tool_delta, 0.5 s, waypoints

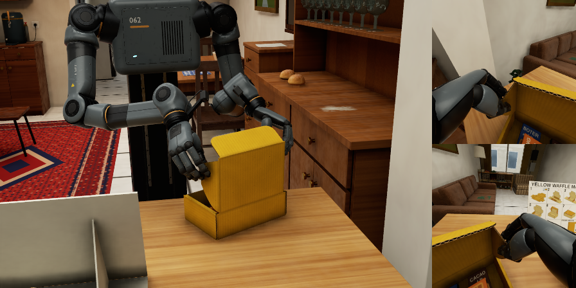R -39 416 1100, 51 85 -15, -22 -4 -97, 5, tips 16 38 123, 25 60 126, 6 59 125, -13 51 121. L 154 417 1232, -5 85 -52, -99 4 16, 5, tips 16 -35 124, 24 -58 126, 6 -56 125, -13 -49 121. Base. Camera 589, -1 30 95, 100 3 0

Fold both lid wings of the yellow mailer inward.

R500533442516499474523t500485499i501510498m500514499r498517500 L499467442484498526520t500512499i501489498m500486499r498482500 B500500500
